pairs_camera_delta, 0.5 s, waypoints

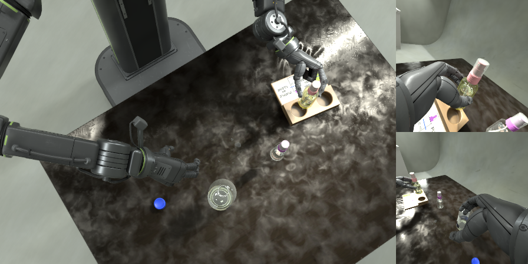R -35 56 1064, 27 -20 94, 84 52 -13, 50, tips 12 8 104, 20 71 105, 6 70 105, -8 34 56, -18 33 50. L 291 -102 1218, 7 98 20, -100 7 -2, 31, tips 12 -15 105, 19 -59 106, 5 -59 105, -8 -36 47, -18 -35 43. Base. Camera 1287, 0 -24 -97

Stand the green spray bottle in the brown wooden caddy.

R: position x=+0 y=+0 z=+0 grip=-1 thumb thumb_x=-1 thumb_y=+0 thumb_z=+0 index index_x=+0 index_y=+0 index_z=+0 middle middle_x=+0 middle_y=+0 middle_z=+0 ring ring_x=+0 ring_y=+0 ring_z=+0 little little_x=+0 little_y=-1 little_z=+0 | L: position x=+67 y=-16 z=+38 rotation rx=+0.0 ry=-0.8 rz=-3.0 grip=-15 thumb thumb_x=+2 thumb_y=-26 thumb_z=-7 index index_x=-1 index_y=+15 index_z=-4 middle middle_x=+0 middle_y=+11 middle_z=-4 ring ring_x=+0 ring_y=+0 ring_z=+0 little little_x=+1 little_y=+1 little_z=+1 | base forward=+0 left=+0 turn_left=+0.0
